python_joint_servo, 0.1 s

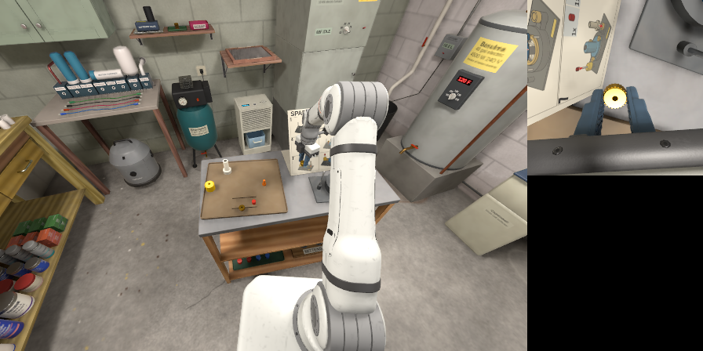R joints 0 42 88 0 50 -122, 666 6 113, 0 0 -100, -85 -53 -1, 25. Torso joints 500. Base. Camera 3 155 730, 67 4 -74, 6 -100 0
arm.servo_j([-0.008, 0.730, 1.530, 0.006, 0.877, -2.130])
arm.gripper.move(0.025)
torso.move(0.500)
base.move(0.000, 0.000, 0.000)

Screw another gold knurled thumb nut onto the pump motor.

arm.servo_j([0.070, 0.731, 1.523, -0.004, 0.882, -2.350])
arm.gripper.move(0.019)
